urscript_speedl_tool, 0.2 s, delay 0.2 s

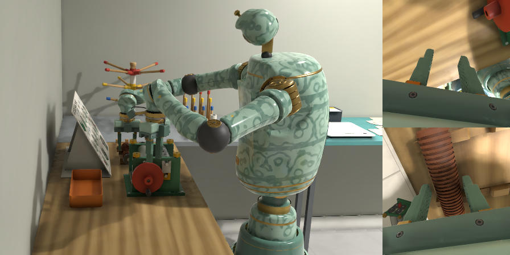R -247 650 2171, 0 100 0, 98 0 17, 50. L -96 513 1617, -1 100 0, 51 0 86, 40. Base. Camera 708, 1 25 97, 100 -5 0

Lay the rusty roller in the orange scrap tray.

speedl(in_tool([0.002, -0.002, 0.017, 0.05, 0.00, 0.01]), a=5) # right
rq_move(139) # right
speedl(in_tool([0.000, 0.000, 0.000, 0.00, 0.00, 0.00]), a=5) # left
rq_move(163) # left
set_base([0.000, 0.000, 0.00])
